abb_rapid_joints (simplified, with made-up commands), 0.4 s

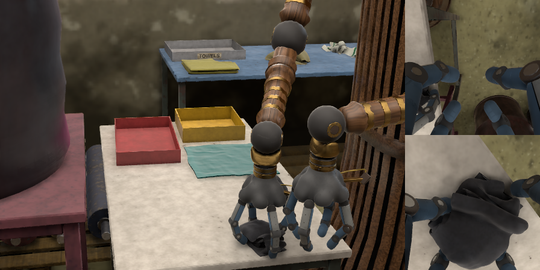R joints -45 26 -27 47 12 -70 61, 392 274 18, 0 0 -100, 100 7 0, 78, tips 0 -49 179, 82 0 179, 0 49 179, -49 0 179. L joints -37 -35 44 110 23 -83 -49, 317 451 110, 0 0 -100, -71 71 0, 59, tips 0 39 179, 39 0 179, 0 -39 179, -39 0 179. Torso joints 686. Base. Camera 815 1563 808, -18 -92 -35, -98 19 1
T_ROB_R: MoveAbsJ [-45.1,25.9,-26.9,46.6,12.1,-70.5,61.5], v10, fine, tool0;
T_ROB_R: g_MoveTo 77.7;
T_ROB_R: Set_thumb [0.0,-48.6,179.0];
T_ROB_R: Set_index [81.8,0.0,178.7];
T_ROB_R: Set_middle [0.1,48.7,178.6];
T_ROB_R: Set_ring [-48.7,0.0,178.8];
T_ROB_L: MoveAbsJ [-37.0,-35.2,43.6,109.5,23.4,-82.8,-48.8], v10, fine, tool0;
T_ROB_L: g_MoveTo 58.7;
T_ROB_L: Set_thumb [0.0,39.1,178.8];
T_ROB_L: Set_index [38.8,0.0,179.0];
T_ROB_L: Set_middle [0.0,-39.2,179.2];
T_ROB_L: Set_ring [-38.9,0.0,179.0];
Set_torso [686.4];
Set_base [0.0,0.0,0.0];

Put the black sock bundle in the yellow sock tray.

T_ROB_R: MoveAbsJ [-45.1,25.8,-26.8,46.3,12.4,-69.9,61.1], v10, fine, tool0;
T_ROB_R: g_MoveTo 13.2;
T_ROB_R: Set_thumb [0.0,-14.9,165.8];
T_ROB_R: Set_index [29.7,0.0,168.7];
T_ROB_R: Set_middle [0.0,4.9,158.4];
T_ROB_R: Set_ring [-3.8,0.0,158.5];
T_ROB_L: MoveAbsJ [-37.0,-35.2,43.6,109.6,23.4,-82.8,-48.7], v10, fine, tool0;
T_ROB_L: Set_thumb [0.0,38.8,179.3];
T_ROB_L: Set_index [39.2,0.0,179.1];
T_ROB_L: Set_middle [0.0,-39.5,179.3];
T_ROB_L: Set_ring [-39.3,0.0,179.1];
